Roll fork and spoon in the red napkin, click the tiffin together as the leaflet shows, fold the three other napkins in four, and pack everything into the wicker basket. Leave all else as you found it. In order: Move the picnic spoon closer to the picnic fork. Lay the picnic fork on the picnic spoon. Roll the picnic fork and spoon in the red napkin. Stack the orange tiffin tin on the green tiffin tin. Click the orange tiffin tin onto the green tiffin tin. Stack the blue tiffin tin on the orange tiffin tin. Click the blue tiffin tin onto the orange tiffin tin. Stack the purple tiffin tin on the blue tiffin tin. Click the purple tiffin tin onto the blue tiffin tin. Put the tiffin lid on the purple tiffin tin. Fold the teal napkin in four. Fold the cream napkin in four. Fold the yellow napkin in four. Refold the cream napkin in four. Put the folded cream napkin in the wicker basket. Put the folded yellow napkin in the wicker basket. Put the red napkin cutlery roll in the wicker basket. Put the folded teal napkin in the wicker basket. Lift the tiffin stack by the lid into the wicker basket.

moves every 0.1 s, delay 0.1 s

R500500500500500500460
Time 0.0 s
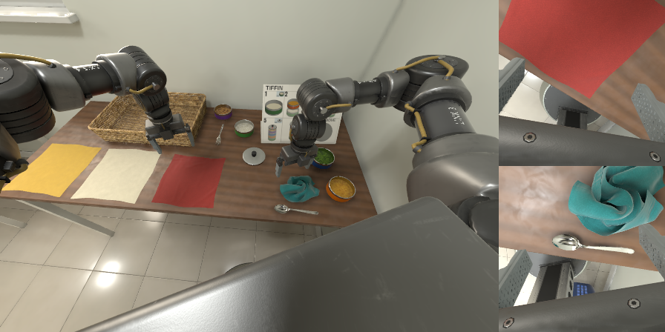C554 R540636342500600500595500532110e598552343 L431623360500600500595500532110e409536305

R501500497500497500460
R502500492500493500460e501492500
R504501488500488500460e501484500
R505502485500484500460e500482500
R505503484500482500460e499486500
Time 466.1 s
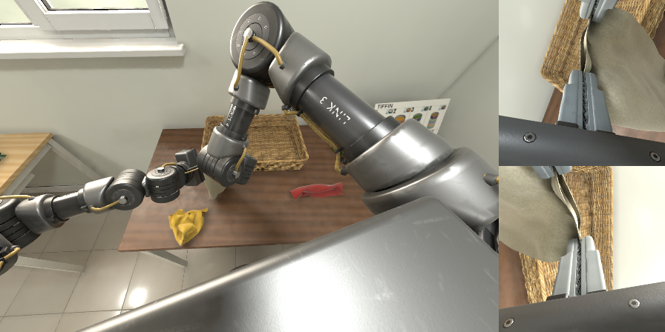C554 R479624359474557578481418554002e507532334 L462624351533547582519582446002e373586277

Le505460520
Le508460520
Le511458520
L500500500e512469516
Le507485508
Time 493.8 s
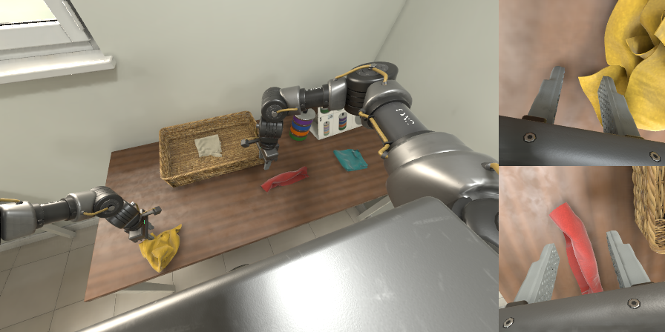C554 R515650363497600508468491594050e573559350 L393696302501600497532497405036e365582271

hold
L501503499500500500464
L501502498
L502502496
L501502496
L501503496
L501502496
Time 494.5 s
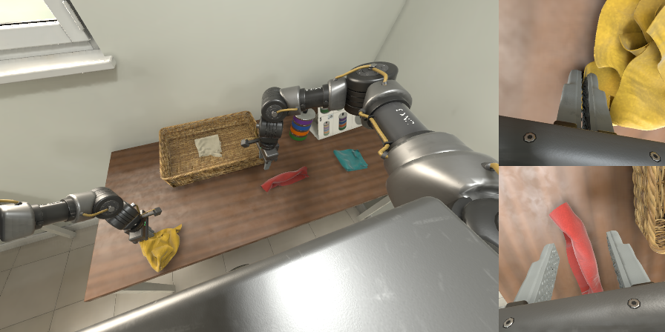C554 R515650363497600508468491594050e572559350 L393696301501600497532497405002e365582271

L501502495
L501503495
L502503495
L502502495
L501502495
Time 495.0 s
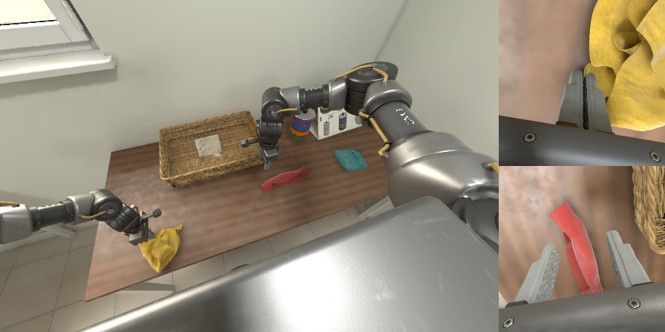C554 R515650363497600508468491594050e573559350 L394696299501600498532498405002e364582270

hold
L500503498
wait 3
L500502499
hold
hold
R498500497500501503500 L499494503
R495501494499502506500 L498484507501500500500
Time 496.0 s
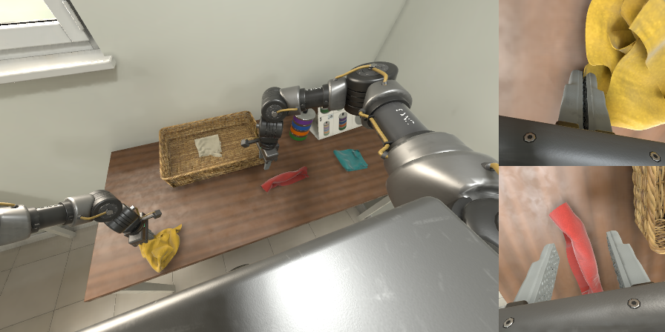C554 R515650363497600508468491594050e573559350 L394696298501600498532497405002e364582269

R494503492499503508500 L498473512
R493503490499504510500 L500466514502500501500
R493503489498504511500 L503464512
R492503489498504511500 L506464510502500501500
R492503489499504511500 L507464510502500501500e498474506
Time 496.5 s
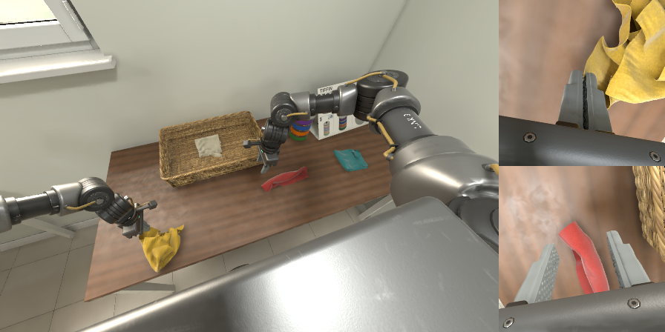C554 R512652359482598507475489596050e581563348 L394682304500600500532500405002e361573270

R491502489499504511500 L508464510502500501500
R492502490498503511500 L509464510502500501500
R492503490498503511500 L510464510503500501500
R493503490499504511500 L510465511
R493502489499504511500 L510466511502500501500
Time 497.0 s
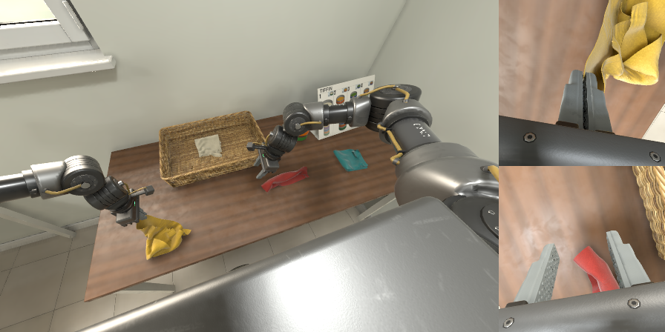C554 R507653353464593506484488598050e591569344 L399662309498600505532505406002e361560272

R492502489498504511500 L511465512503500501500
R492502490498504511500 L512465512503501501500
R492502490499504511500 L512466512502500501500e506475508
R493502490499504511500 L512466512503500501500e509475509
R492502490499504511500 L514466511503500501500e509475508
